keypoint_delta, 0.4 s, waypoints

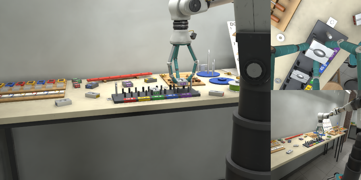R 175 283 1154, 0 100 0, 18 0 -98, 40, tips 0 -22 198, 25 15 199, -24 15 199. Base. Camera 342, -1 27 96, 100 3 0

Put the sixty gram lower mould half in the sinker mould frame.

R501503500502501484496500514t500503499i479495494m521496494 B500500500
